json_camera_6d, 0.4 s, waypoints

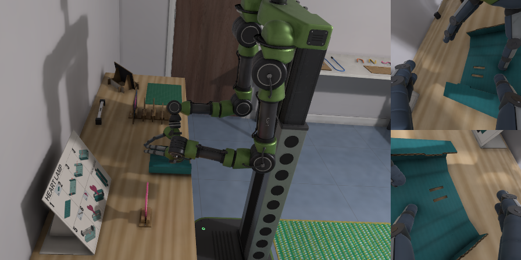R -182 112 1778, -59 81 -7, -81 -59 -5, 126, tips 0 -75 145, 12 74 147, -12 74 147. L -167 119 1683, -66 9 75, 71 42 57, 126, tips 0 75 145, 12 -74 147, -12 -74 147. Base. Camera 1098, 10 -85 -53
{"right": {"position": [-0.182, 0.112, 1.778], "rotation": [0.085, -0.025, -0.996, -0.806, -0.589, -0.054], "gripper": 0.126, "thumb": [0.000, -0.075, 0.145], "index": [0.012, 0.074, 0.147], "middle": [-0.012, 0.074, 0.147]}, "left": {"position": [-0.167, 0.119, 1.683], "rotation": [0.267, -0.901, 0.342, 0.706, 0.425, 0.567], "gripper": 0.126, "thumb": [0.000, 0.075, 0.145], "index": [0.012, -0.074, 0.147], "middle": [-0.012, -0.074, 0.147]}, "base": [0.000, 0.000, 0.000]}

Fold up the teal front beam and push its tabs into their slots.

{"right": {"position": [-0.181, 0.122, 1.784], "rotation": [0.101, 0.001, -0.995, -0.787, -0.612, -0.081], "gripper": 0.126, "thumb": [0.000, -0.087, 0.140], "index": [0.012, 0.074, 0.147], "middle": [-0.012, 0.074, 0.147]}, "left": {"position": [-0.164, 0.099, 1.649], "rotation": [0.259, -0.873, 0.414, 0.707, 0.463, 0.534], "gripper": 0.126, "thumb": [0.000, 0.075, 0.146], "index": [0.012, -0.074, 0.147], "middle": [-0.012, -0.074, 0.147]}, "base": [0.000, 0.000, 0.000]}
